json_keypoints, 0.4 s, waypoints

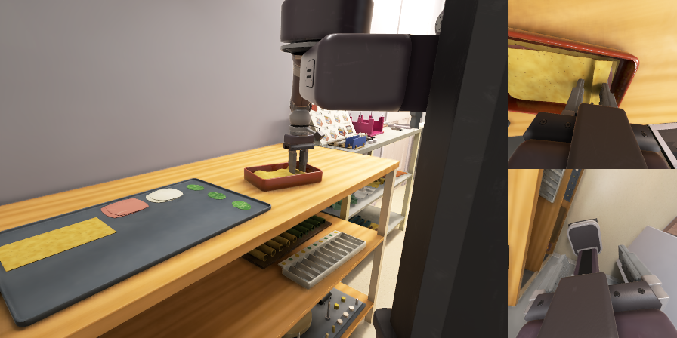R 321 -139 1098, 0 0 -100, 0 -100 0, 94. L 587 164 895, 0 0 -100, 50 -87 0, 32. Base. Camera -437 267 1195, 96 5 -29, 5 -100 2
{"right": {"points": [321.7, -139.4, 1217.7, 321.4, -82.4, 1097.7, 321.4, -196.4, 1097.7]}, "left": {"points": [587.6, 164.4, 1015.0, 600.0, 141.5, 895.1, 574.1, 186.5, 895.0]}, "base": [0.0, 0.0, 0.000]}

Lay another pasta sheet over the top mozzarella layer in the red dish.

{"right": {"points": [321.6, -139.5, 1217.7, 321.5, -82.5, 1097.7, 321.5, -196.5, 1097.7]}, "left": {"points": [580.4, 173.9, 1051.0, 592.9, 151.0, 931.0, 566.9, 195.9, 931.0]}}
